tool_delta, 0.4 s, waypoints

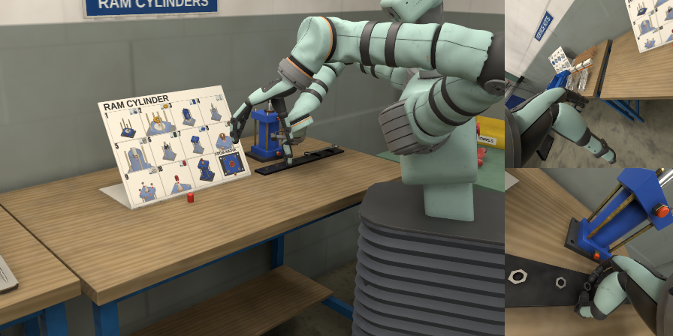R 121 570 1673, 0 100 0, -11 0 99, 12, tips 14 22 90, 14 57 91, 5 37 62. L 23 267 941, 0 100 0, 100 0 0, 81, tips 13 10 103, 18 -89 104, 3 -90 105. Base. Camera 576, 0 33 94, 100 -1 0

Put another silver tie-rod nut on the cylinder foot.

R499499503500500500498t501502501i500499501m500500500 L500500500 B500500500
